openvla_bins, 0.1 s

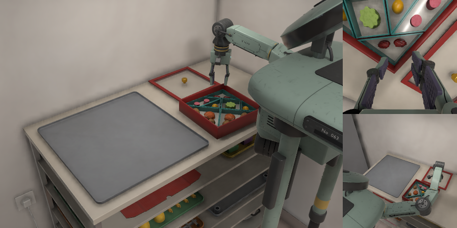R 216 -153 1619, 1 83 55, -96 -15 24, 48. Base. Camera 868, -1 -83 -55

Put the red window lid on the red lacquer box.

125 126 127 128 126 127 103 128 128 128
